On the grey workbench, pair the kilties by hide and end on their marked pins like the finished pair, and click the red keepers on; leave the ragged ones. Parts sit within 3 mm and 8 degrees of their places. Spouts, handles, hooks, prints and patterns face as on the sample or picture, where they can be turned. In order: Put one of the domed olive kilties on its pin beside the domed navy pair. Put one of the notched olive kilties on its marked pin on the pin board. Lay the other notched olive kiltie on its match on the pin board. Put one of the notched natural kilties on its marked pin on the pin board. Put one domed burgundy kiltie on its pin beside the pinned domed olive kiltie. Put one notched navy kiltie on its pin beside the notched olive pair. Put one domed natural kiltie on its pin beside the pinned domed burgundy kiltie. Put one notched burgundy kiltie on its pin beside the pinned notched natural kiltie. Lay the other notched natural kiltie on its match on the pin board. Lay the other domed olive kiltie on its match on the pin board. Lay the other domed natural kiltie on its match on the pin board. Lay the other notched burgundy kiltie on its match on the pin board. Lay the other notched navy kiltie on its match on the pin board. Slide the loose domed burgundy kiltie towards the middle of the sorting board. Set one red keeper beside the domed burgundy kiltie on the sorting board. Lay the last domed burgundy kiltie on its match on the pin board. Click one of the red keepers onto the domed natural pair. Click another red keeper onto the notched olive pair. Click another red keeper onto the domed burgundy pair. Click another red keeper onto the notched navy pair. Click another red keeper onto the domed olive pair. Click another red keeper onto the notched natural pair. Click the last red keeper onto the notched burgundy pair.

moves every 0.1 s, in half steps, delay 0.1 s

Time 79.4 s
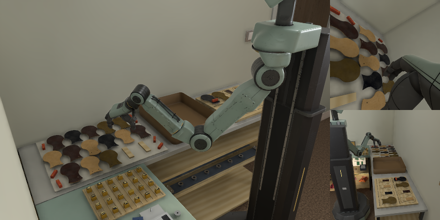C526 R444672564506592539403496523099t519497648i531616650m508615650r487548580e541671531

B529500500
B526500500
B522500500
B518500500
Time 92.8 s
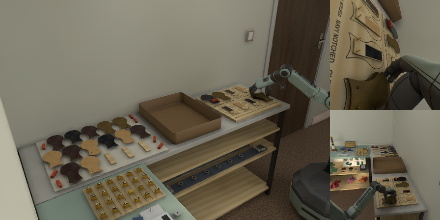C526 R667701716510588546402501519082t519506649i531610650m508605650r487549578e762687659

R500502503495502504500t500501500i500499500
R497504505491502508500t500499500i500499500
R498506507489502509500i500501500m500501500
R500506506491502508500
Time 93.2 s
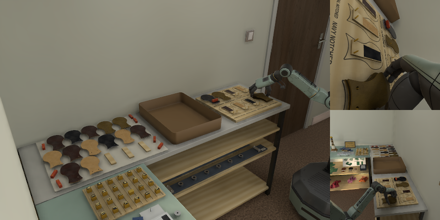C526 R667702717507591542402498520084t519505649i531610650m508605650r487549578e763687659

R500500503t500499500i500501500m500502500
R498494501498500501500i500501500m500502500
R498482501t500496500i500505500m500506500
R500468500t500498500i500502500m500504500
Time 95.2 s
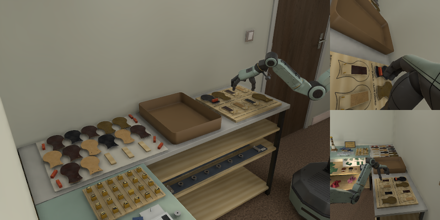C526 R624672676505592539402497519099t519497649i531615650m508615650r487549580e724666650

R480500480
hold
hold
hold
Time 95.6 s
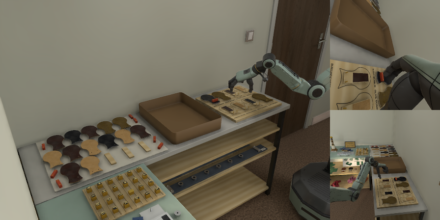C526 R620672672504592539402496519099t519497649i531615650m508615650r487549580e721664648

hold
B502500500
B505500500
B509500500
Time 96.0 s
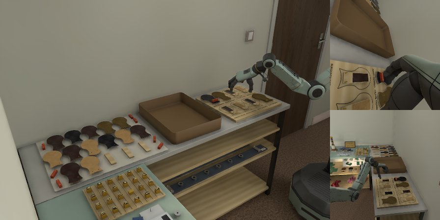C526 R620672673504592538402496519099t519497649i531615650m508615650r487549580e721664648

B513500500
B517500499
B521500499
B524500499
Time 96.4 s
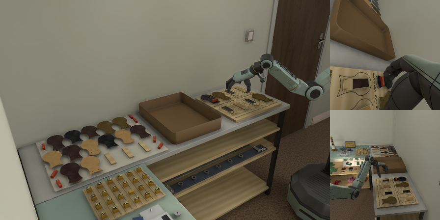C526 R614672669504592538402496519099t519497649i531615650m508615650r487549580e717664644

B527500499
B531500499
B535500499
B538500499
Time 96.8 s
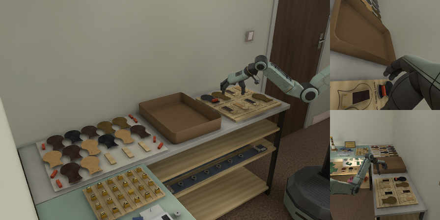C526 R604672662504592538402496519099t519497649i531615650m508615650r487549580e707664638

B540500498
B543500498
B547500498
B549500499
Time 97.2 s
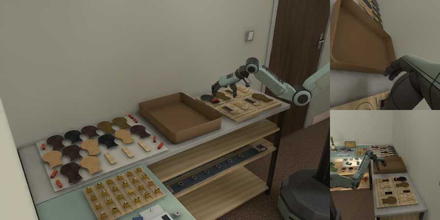C526 R589672653504592538402496519099t519497649i531615650m508615650r487549580e692664628

B551500499
B554500498
B556500498
B558500498
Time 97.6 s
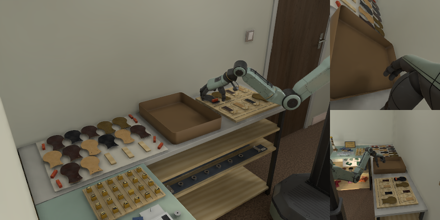C526 R569672640504592538402496520099t519497649i531615650m508615650r487549580e673664616

B560500498
B561500498
B562500498
B564500498
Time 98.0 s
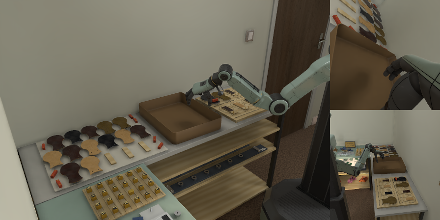C526 R549672628504592538402496520099t519497649i531615650m508615650r487549580e651664601

B564500498
B565500498
B566500498
B566500498
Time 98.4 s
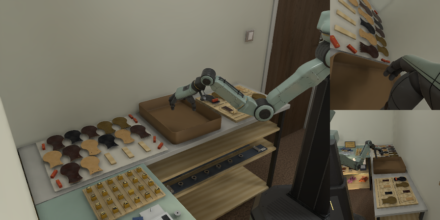C526 R526672613504592538402496521099t519497649i531615650m508615650r487549580e626664586

B566500498
B566500497
B566500497
B566500498
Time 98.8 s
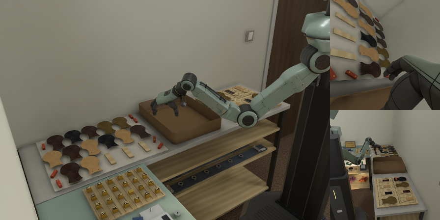C526 R498672596505592538402496522099t519497649i531615650m508615650r487549580e601664570

B564500498
B563500498
B562500498
B561499498
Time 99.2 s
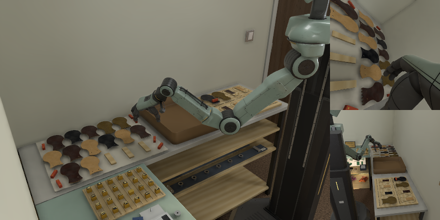C526 R473672582505592538403496522099t519497649i531615650m508615650r487549580e577664555

B559499498
B557500500
B555500501
B553500499
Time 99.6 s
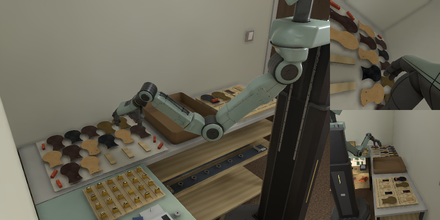C526 R451672569505592538403496523099t519497649i531615650m508615650r487549580e554664541

B551500498
B549500498
B546500498
B542500499
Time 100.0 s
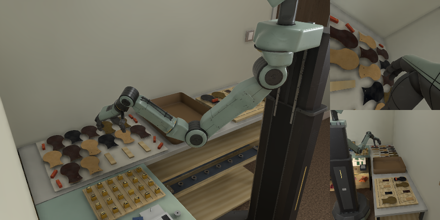C526 R434672559505592538403496523099t519497649i531615650m508615650r487549580e535664530

B539500499
B537500499
B534500499
B530500499
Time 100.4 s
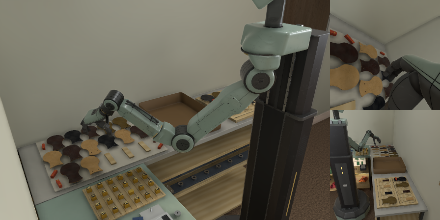C526 R419672550506592538403496523099t519497649i531615650m508615650r487549580e519664520

B526500499
B523500499
B519500499
B516500500
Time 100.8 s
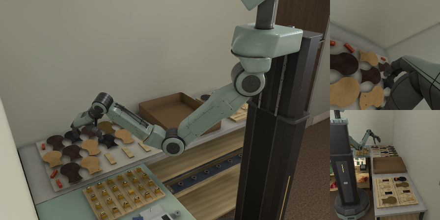C526 R409672544506592538403496524099t519497649i531615650m508615650r487549580e509664514

B512500500
B508500500
B504500500
hold
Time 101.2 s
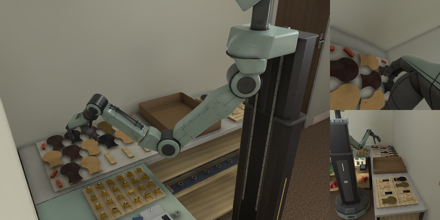C526 R404672542506592538403496524099t519497649i531615650m508615650r487549580e504664511

hold
hold
hold
R505524493
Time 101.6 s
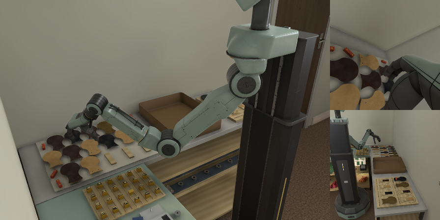C526 R404672542506592538403496524099t519497649i531615650m508615650r487549580e504664511

R509552487
R511580488500498500500
R506594492
R505600496500498500500
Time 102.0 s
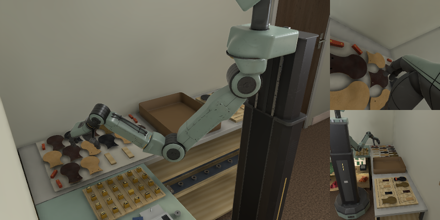C526 R406685539505592538403496523099t519497649i531615650m508615650r487549580e509668510

R502592499
R500572500
R502548499
R502526499
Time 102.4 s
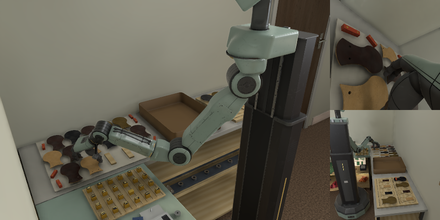C526 R406702539505592538403496522099t519497649i531615650m508615650r487549580e515673510

hold
hold
R500500500500498500500t501501500i500498500m500498500
R501500502t501504500i500495500m500495500
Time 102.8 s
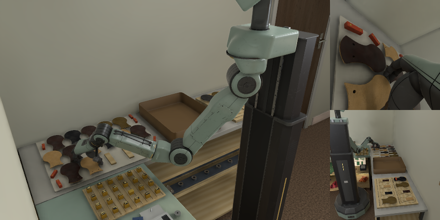C526 R406705539505592538403496522099t519497649i531615650m508615650r487549580e516674509

Rt501505500i500494500
Rt500505500m500496500
Rt500503500
Rt500506501i500496501m500497500r500500498
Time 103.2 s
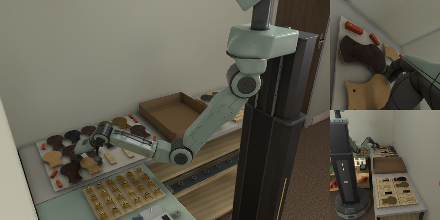C526 R406705539505592538402496522091t519501649i530611650m508610650r487549580e517674510

Rt501508501i500495501m500497500r500500496
Rt501507501
R500502500502500499500t501507500i500494500m500498500r500500497
Rr500500497
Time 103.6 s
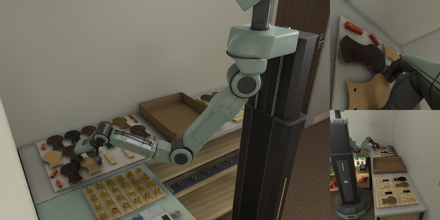C526 R406705539505592538402496522087t519503649i531610650m508607650r487549576e517674510

Rt501506500i500494500m500498500r500500497
R500502500t501503500r500500497
R500500500t501502500r500501497
R500496500t500501500r500501499
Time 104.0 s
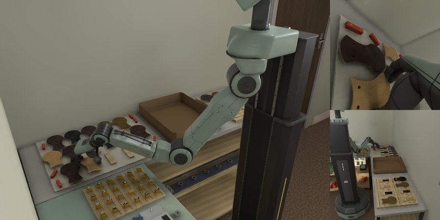C526 R406705539505592539402496522081t519506649i530608650m508605650r487549573e517674509

R500486500i500497500r500500501
R500474500t500499500i500499500m501501500r500499504
R500452500r500499504
R503432503r500500504
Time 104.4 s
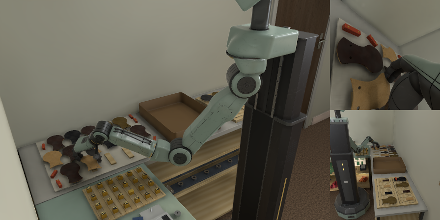C526 R406701539505592539402496521083t519504649i531607650m508605650r487549574e516674510

R512414514502498496500r500500503
R525410529503498495500
R541418547503500495500
R554436562503500492500
